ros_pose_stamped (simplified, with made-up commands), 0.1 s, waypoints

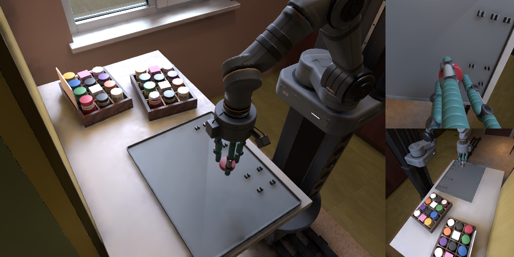R 486 88 118, 0 0 -100, -59 -81 0, 44. Camera 853 464 779, -38 -58 -72, -84 53 2
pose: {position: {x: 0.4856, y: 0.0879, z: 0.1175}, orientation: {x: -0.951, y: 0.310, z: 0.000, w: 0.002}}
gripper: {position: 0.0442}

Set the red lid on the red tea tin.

pose: {position: {x: 0.4924, y: -0.0366, z: 0.1259}, orientation: {x: -0.951, y: 0.309, z: -0.001, w: 0.002}}
gripper: {position: 0.0374}
